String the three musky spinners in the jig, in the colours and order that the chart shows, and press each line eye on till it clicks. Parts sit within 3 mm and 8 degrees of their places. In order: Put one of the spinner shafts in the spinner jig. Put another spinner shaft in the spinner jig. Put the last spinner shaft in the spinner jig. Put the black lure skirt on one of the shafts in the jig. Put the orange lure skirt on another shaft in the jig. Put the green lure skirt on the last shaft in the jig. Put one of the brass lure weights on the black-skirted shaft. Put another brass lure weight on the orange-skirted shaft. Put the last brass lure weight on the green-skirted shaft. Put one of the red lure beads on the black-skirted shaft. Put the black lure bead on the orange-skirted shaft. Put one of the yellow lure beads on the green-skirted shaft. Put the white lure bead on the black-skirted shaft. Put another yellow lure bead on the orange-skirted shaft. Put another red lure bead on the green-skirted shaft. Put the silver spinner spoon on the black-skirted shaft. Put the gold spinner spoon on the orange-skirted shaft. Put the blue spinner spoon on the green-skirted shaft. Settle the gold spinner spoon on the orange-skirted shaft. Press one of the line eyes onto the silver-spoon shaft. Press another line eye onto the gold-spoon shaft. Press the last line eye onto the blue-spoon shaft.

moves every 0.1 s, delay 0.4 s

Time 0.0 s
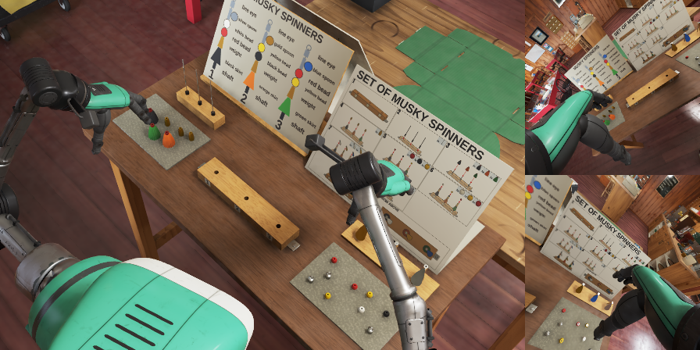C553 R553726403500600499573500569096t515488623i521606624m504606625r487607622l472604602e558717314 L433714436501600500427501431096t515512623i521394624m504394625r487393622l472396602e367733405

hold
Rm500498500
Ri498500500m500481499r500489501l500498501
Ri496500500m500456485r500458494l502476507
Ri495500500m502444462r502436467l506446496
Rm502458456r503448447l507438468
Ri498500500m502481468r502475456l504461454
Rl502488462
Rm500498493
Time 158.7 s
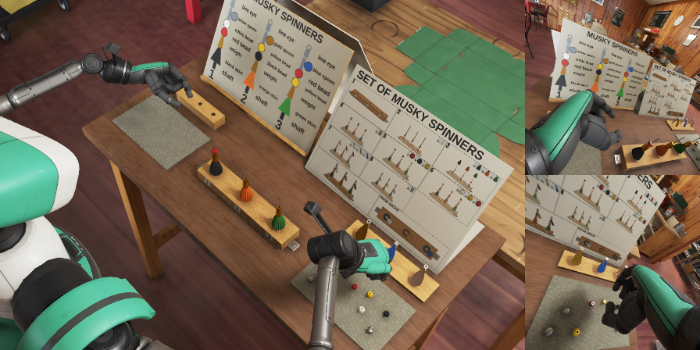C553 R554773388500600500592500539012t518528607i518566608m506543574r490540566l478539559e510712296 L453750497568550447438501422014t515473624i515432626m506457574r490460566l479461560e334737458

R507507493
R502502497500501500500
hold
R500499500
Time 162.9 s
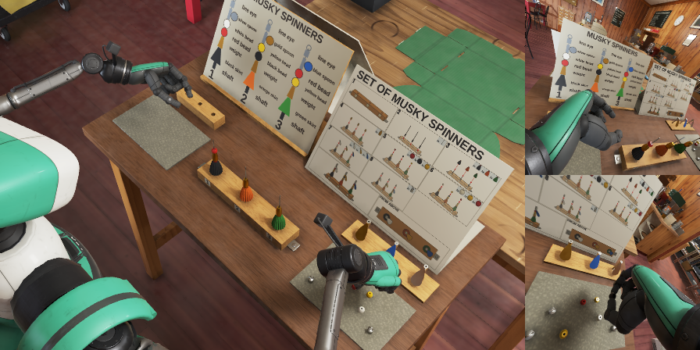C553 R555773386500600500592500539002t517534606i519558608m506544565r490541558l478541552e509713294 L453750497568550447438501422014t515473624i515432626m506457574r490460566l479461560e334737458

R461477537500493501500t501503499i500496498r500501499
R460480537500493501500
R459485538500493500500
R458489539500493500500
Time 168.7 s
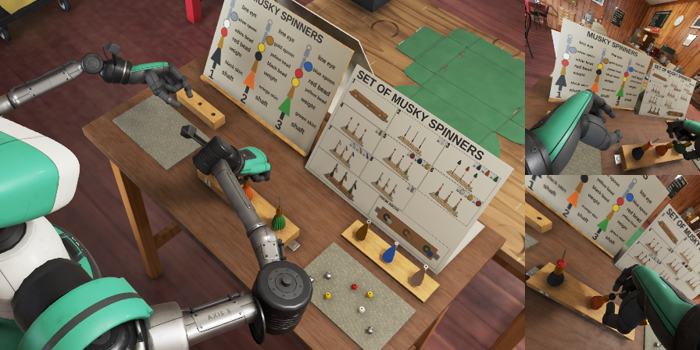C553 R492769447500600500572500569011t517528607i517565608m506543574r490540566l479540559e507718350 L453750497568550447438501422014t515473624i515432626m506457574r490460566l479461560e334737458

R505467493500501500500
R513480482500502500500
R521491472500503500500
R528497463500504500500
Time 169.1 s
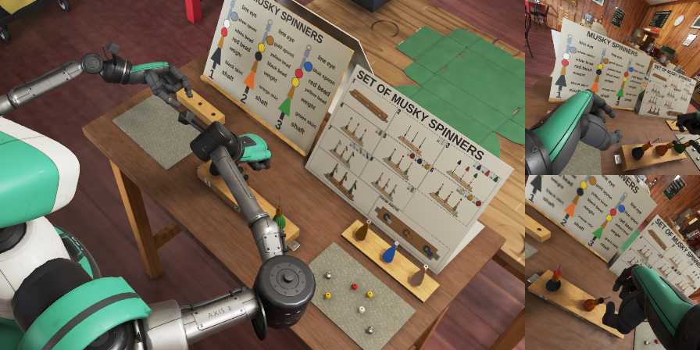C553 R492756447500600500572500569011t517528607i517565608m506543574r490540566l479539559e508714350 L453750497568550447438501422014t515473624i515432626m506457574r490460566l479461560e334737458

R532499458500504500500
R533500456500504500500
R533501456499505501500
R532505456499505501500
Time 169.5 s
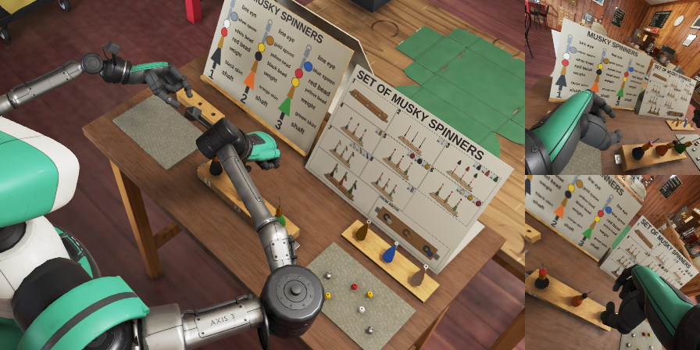C553 R498749438500600500574500567011t517528607i517565608m506543574r490540566l479539560e511709344 L453750497568550446438501422014t515473624i515432626m506457574r490460566l479461560e334737458

R532511457499505500500
R531519460500505500500
R529526462500505500500
R526533466500504500500
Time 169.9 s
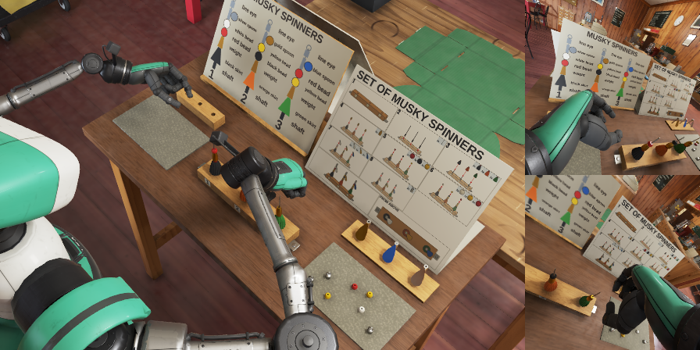C553 R512749420500600500579500562011t517528607i517565608m506543574r490540566l479539560e515709325 L453750497568550447438501422014t515473624i515432626m506457574r490460566l479461560e334737458

R523539469499504500500
R521542472499505500500
R520543473500505500500
R520542474500505499500
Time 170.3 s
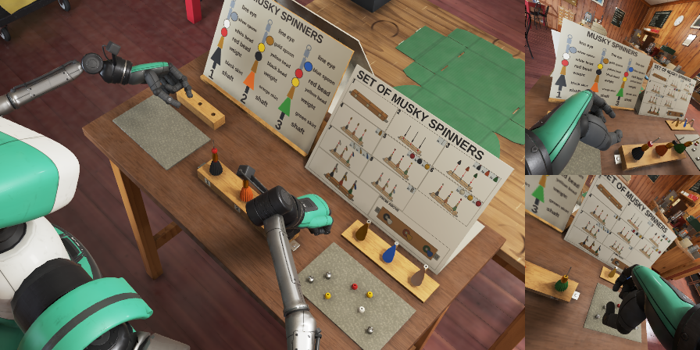C553 R524758404500600500583500556011t517528607i517565608m506543574r490540566l479539560e513710306 L453750497568550447438501422014t515473624i515432626m506457574r490460566l479461560e334737458

R518539475500504499500
R514530481500503500500
R509520487
R505510494
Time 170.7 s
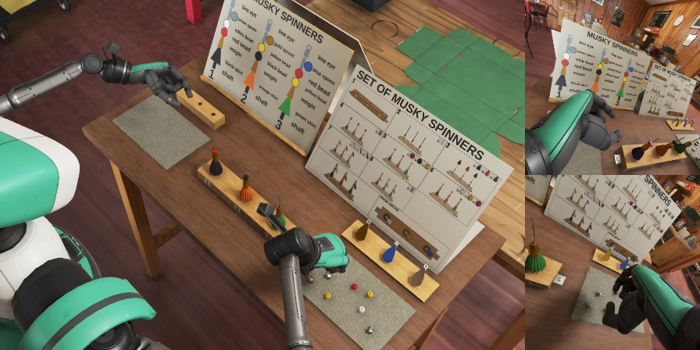C553 R532775392499600500586501551011t517528607i517565608m506543574r490540566l479539560e510713295 L453750497568550447438501422014t515473624i515432626m506457574r490460566l479461560e334737458

hold
hold
hold
hold
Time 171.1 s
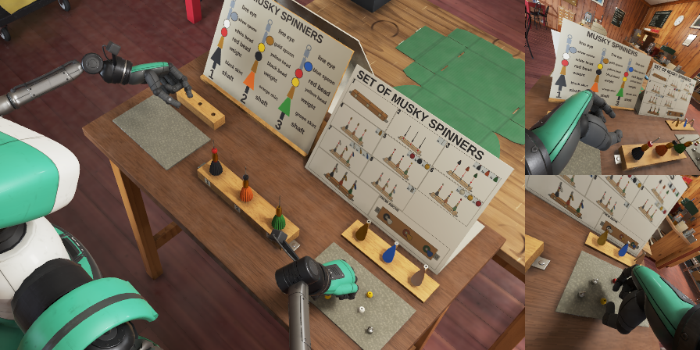C553 R537786385500600500588500548011t517528607i517565608m506543574r490540566l479539560e508714291 L453750497568550447438501422014t515473624i515432626m506457574r490460566l479461560e334737458

R499505500
R499512500
R499519500
R500520500
R500516500
R500511500
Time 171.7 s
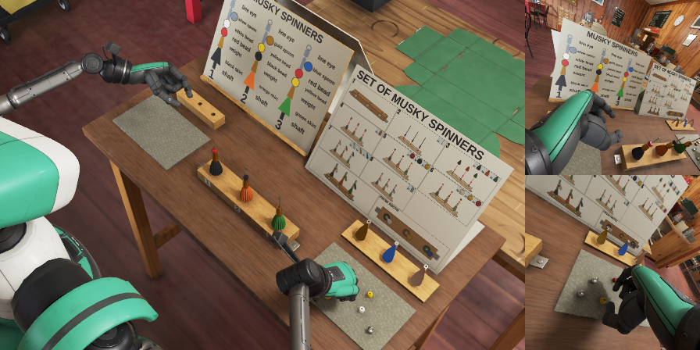C553 R537787385500600500588500548011t517528607i517565608m506543574r490540566l479539560e507715291 L453750497568550447438501422014t515473624i515432626m506457574r490460566l479461560e334737458

hold
hold
Rt500503500i500498501
Rt500505500i500495501
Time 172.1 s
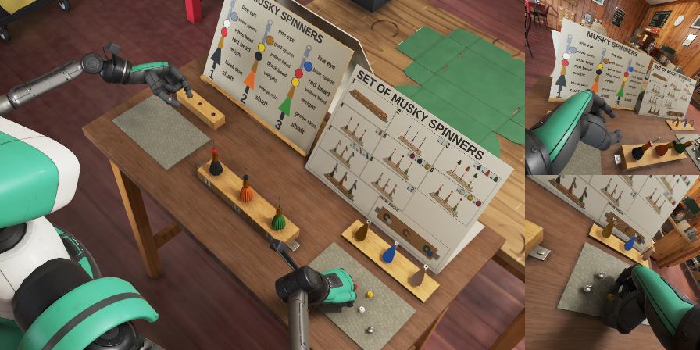C553 R537794385500600500588500548011t517528607i517565608m506543574r490540566l479539560e508717292 L453750497568550447438501422014t515473624i515432626m506457574r490460566l479461560e334737458

hold
Ri501495500
Ri501495500
Rt501502500i501495500
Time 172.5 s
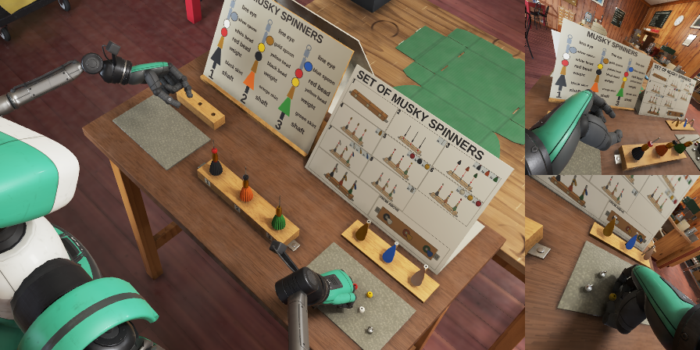C553 R537795385500600500588500548010t517529607i518565608m506543574r490540566l479539560e508718293 L453750497568550447438501422014t515473624i515432626m506457574r490460566l479461560e334737458

Rt501499499i500499499l500500499
Rt501502498i500498498m500500497r500500497l500500497
Rl501500497
Rt500504498i500496499m500500497r500500497
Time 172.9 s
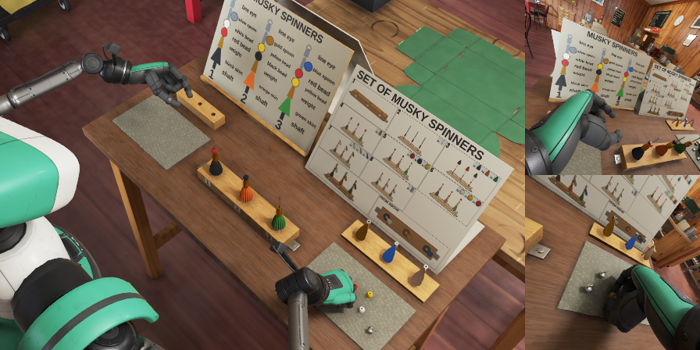C553 R537795385500600500588500548003t517533607i519559608m506543574r490540566l479539560e508718293 L453750497568550447438501422014t515473624i515432626m506457574r490460566l479461560e334737458

Rt500503499m500500497r500500497l501501498
Rm500500497l500500498
Rm500500497r500500497l500500498
R500500500m500500497r500500497l500500498
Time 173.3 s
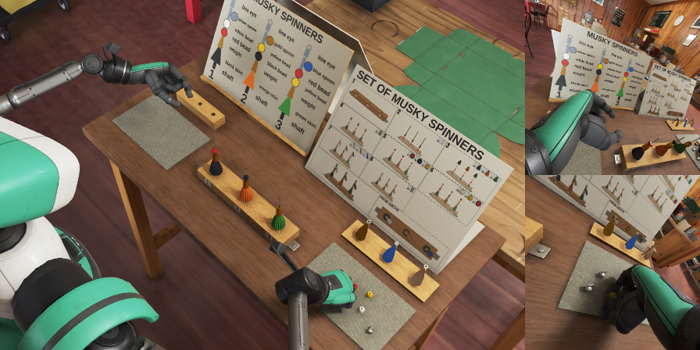C553 R537796385500600500588500548002t518533606i518558607m507544571r490540563l479539557e508718293 L453750497568550447438501422014t515473624i515432626m506457574r490460566l479461560e334737458

R500495500
R500487500m500500497r500501498l500501498
R500475500
R499467502
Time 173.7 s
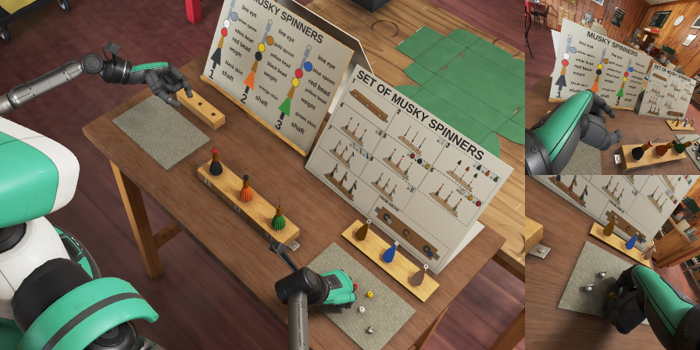C553 R537795385500600500588500548002t518534606i518558607m507544568r490540560l479540555e508718293 L453750497568550447438501422014t515473624i515432626m506457574r490460566l479461560e334737458

R494461509500498500500m500501500r499501499
R489460518500496500500
R484460527500495500500
R481460532500494500500
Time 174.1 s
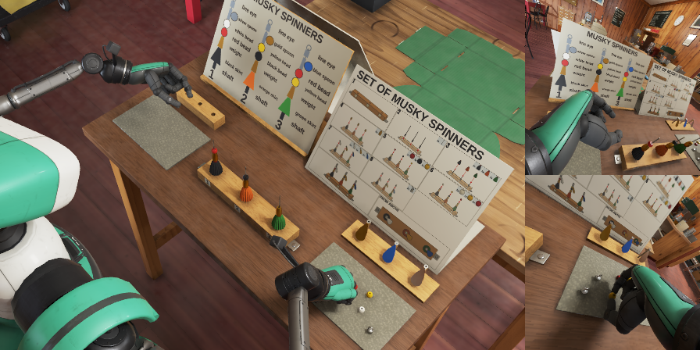C553 R537789385500600500588500548002t518534606i518558608m507544565r490541558l478541553e507716291 L453750497568550447438501422014t515473624i515432626m506457574r490460566l479461560e334737458

R479461534500493500500
R478462535500492500500e509494529
R476467538500492500500e509494534
R475473540500492500500
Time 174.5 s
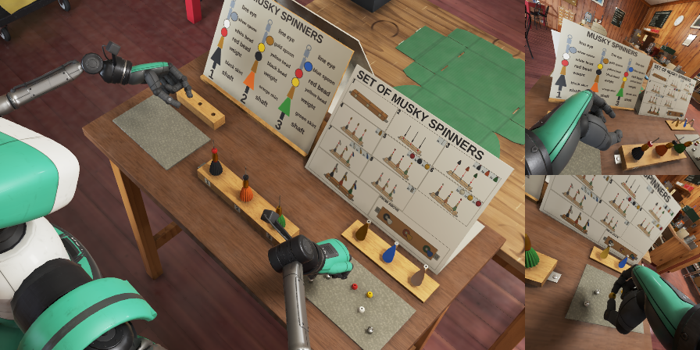C553 R532773393500600500585500553003t518534606i518558608m507545565r490542557l478541553e509713294 L453750497568550447438501422014t515473624i515432626m506457574r490460566l479461560e334737458

R474483542500492501500 L500501500499500500500
R474490542500493501500
R480497533500495500500
R486500522
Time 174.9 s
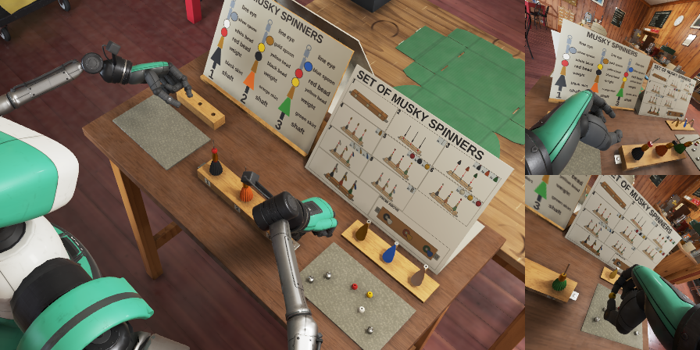C553 R523758408500600500579499562003t518534606i518558608m507545565r490542557l478541553e513711305 L453750497568550447438501422014t515473624i515432626m506457574r490460566l479461560e334737458

R494501510501499500500
R498500503501499500500
hold
hold
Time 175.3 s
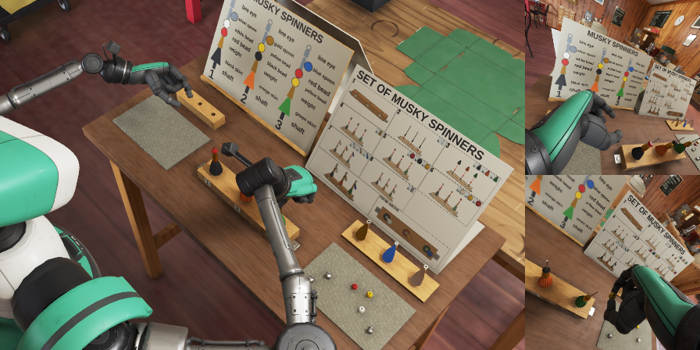C553 R515755423500600500573500568003t518534606i518558608m507545565r490542557l478541553e514712322 L453750497568550446438500422014t515473624i515432626m506457574r490460566l479461560e334737458

hold
R498501501
R496501502
R495501503
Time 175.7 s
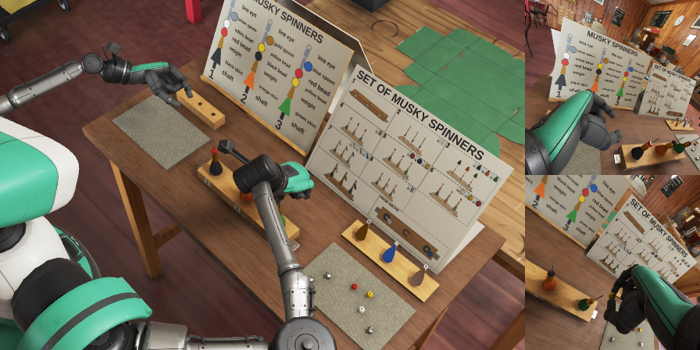C553 R513755425500600500572500569003t518534606i518558608m507545565r490542557l478541553e514712324 L453750497568550446438500422014t515473624i515432626m506457574r490460566l479461560e334737458

R496501503
R497502503
R497502503
R498503502
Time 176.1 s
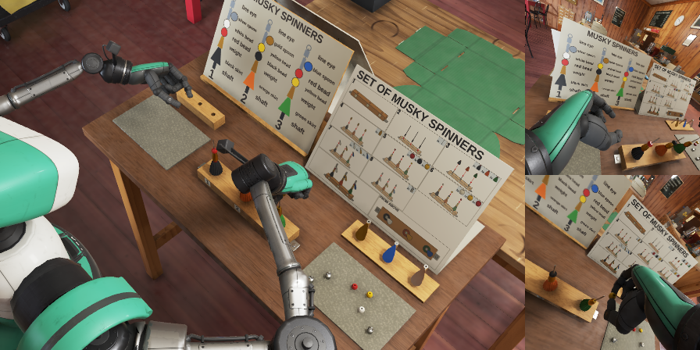C553 R512755426500600500572500569003t518534606i518558608m507545565r490542557l478541553e514713325 L453750497568550446438500422014t515473624i515432626m506457574r490460566l479461560e334737458

R499505500
R500506499
R500505500
R500505500
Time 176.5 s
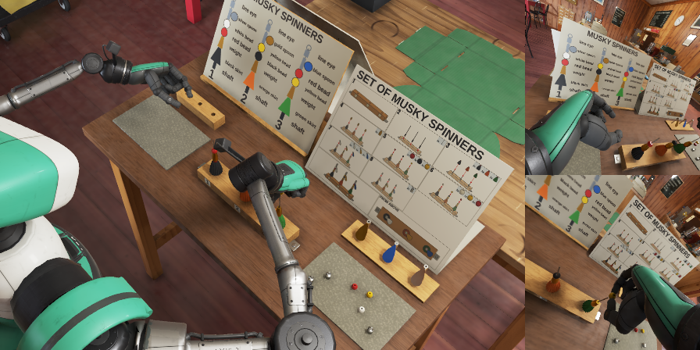C553 R511756427500600500572500569003t518534606i518558608m507545565r490542557l478541553e514713326 L453750497568550446438500422014t515473624i515432626m506457574r490460566l479461560e334737458

R499505500
hold
R500501500
hold
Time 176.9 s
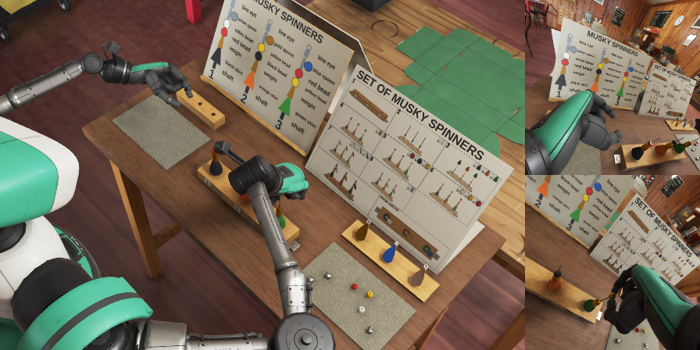C553 R511758427500600500572500569003t518534606i518558608m507545565r490542557l478541553e514714326 L453750497568550446438500422014t515473624i515432626m506457574r490460566l479461560e334737458

hold
R500506500
R500512499
R500519499
R500521500i501496498r500501500
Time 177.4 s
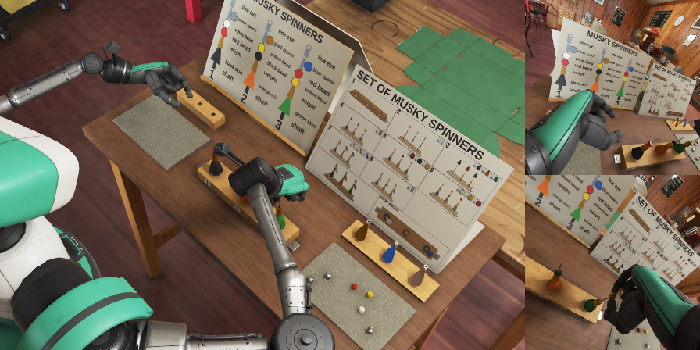C553 R511760427500600500572500569003t518534606i518558608m507545565r490542557l478541553e514714326 L453750497568550446438500422014t515473624i515432626m506457574r490460566l479461560e334737458

R499518500
R500511500t500501499i501497498
R500504500t500501500i500499500r500499500
Rt500499500i500501500r500499500
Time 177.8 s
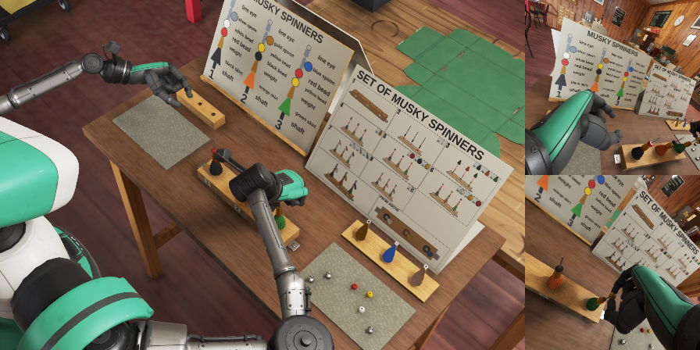C553 R511765427500600500572500569003t518534606i518558608m507545565r490542557l478541553e514716326 L453750497568550446438500422014t515473624i515432626m506457574r490460566l479461560e334737458

Rt500498500i499501500
Rt500497501i499502500
Rt500497501i499503500
Rt500496500i499506500m500500501r500500501l500500501
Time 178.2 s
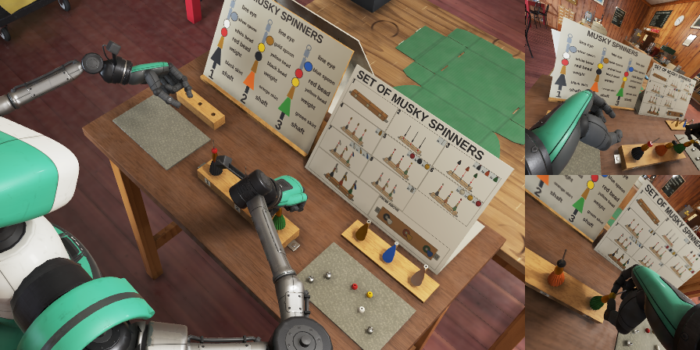C553 R511769427500600500572500569003t518533606i519559608m507545565r490542558l478541553e513718326 L453750497568550446438500422014t515473624i515432626m506457574r490460566l479461560e334737458

Rt500498499m500499505r500498503l500499504
Rm500499507r500499506
Rm500499507l500500503
Rr500500504l500500502
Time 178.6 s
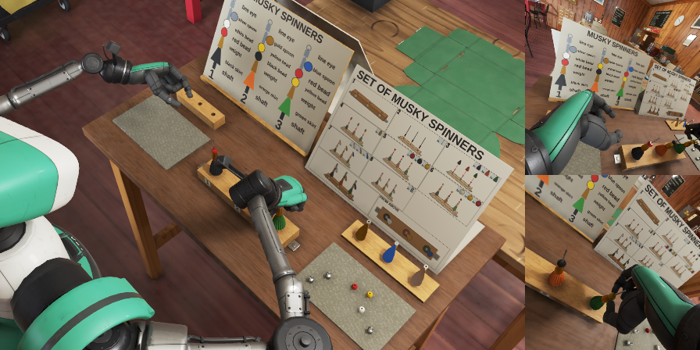C553 R511769427500600501572500569008t518530607i518561608m507545565r490541558l478541553e513718326 L453750497568550446438500422014t515473624i515432626m506457574r490460566l479461560e334737458

Rm500500503
Rr500500502l501500501
Rl501500501
hold
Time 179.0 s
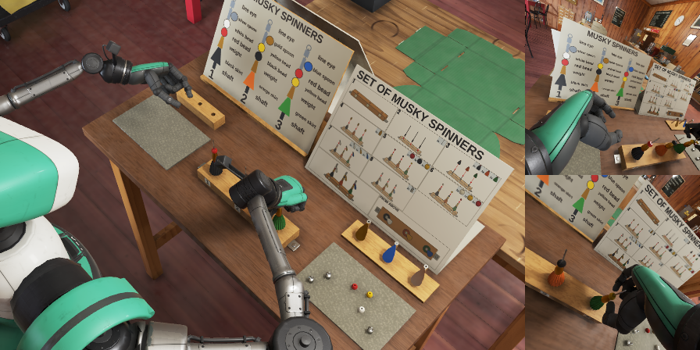C553 R511769427500600501572500569011t518528606i517566608m507543572r490540563l478540557e513718326 L453750497568550446438500422014t515473624i515432626m506457574r490460566l479461560e334737458

R500499500r500500501
R500492500l500499501
R500483500
R500469500
R500460499499500500500
R501459497
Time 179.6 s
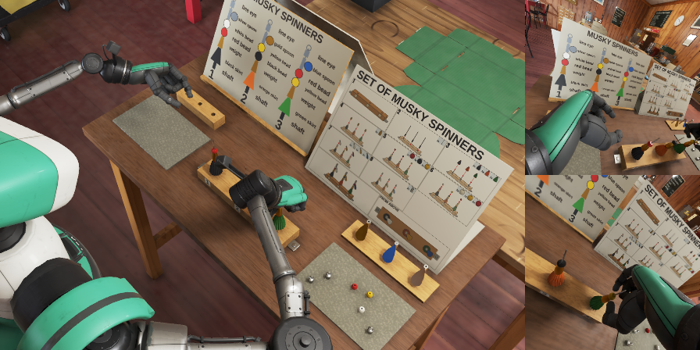C553 R511769427500600500572500569011t518528606i517566608m507543574r490540566l479540558e513718326 L453750497568550446438500422014t515473624i515432626m506457574r490460566l479461560e334737458

R505467494500501500500
R514479485500503500500
R522491475500505500500
R530500466500507500500
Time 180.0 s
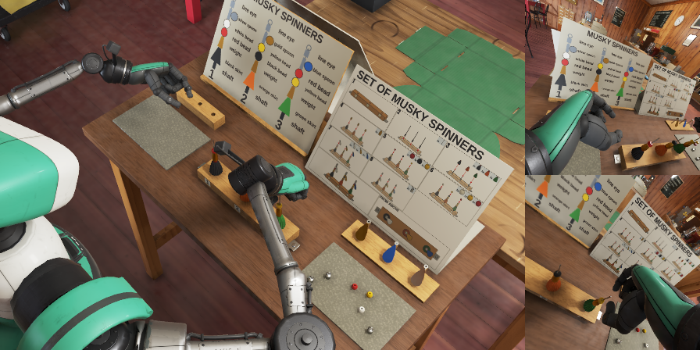C553 R511756427500600500573500569011t518528606i517566608m507543574r490540566l478539559e514714326 L453750497568550446438500422014t515473624i515432626m506457574r490460566l479461560e334737458

R534507462500508500500
R534516462500508500500
R532523464499509500500
R531528466499509500500
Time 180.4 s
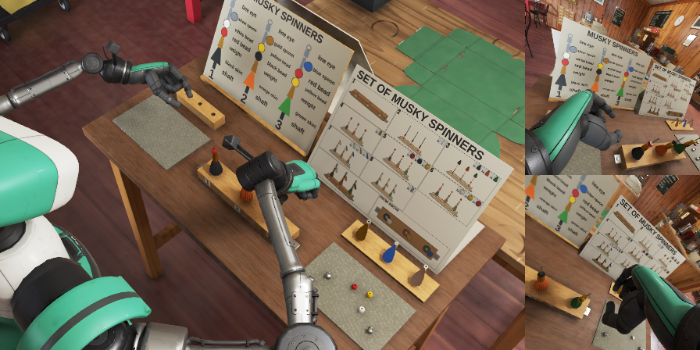C553 R518749420500600500576500565011t518528606i517566608m507543574r490540566l478539559e515710321 L453750497568550446438500422014t515473624i515432626m506457574r490460566l479461560e334737458

R530529466500509500500
R530530466500509500500
R530530466500509500500
R530532467500509500500
